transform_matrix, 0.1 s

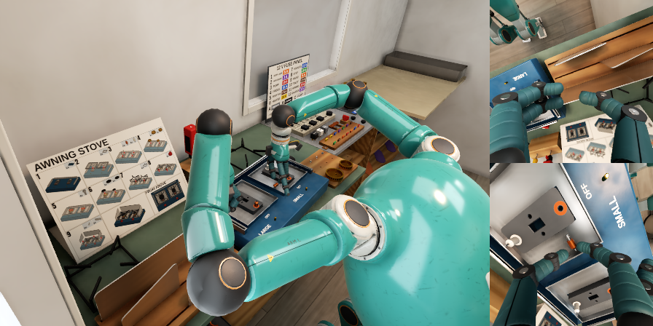R 458 43 105, 1 0 -100, -95 30 -1, 56, tips 0 -13 144, 12 16 146, -12 104 128. L 331 391 224, 0 0 -100, 25 97 0, 20, tips 0 19 129, 12 -18 131, -12 -18 131. Base. Camera -137 725 752, 62 -56 -55, -64 -76 5
right matrix: -0.297 -0.955 0.007 0.458 -0.955 0.297 -0.002 0.043 0.000 -0.007 -1.000 0.105; gripper: 0.056; thumb: 0.000 -0.013 0.144; index: 0.012 0.016 0.146; middle: -0.012 0.104 0.128
left matrix: -0.968 0.253 0.001 0.331 0.253 0.968 -0.002 0.391 -0.002 -0.002 -1.000 0.224; gripper: 0.020; thumb: 0.000 0.019 0.129; index: 0.012 -0.018 0.131; middle: -0.012 -0.018 0.131
base: 0.000 0.000 0.000

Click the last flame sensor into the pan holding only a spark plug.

right gripper: 0.061; thumb: 0.000 -0.017 0.145; index: 0.012 0.018 0.146; middle: -0.012 0.105 0.127
left gripper: 0.021; index: 0.012 -0.019 0.131; middle: -0.012 -0.019 0.131
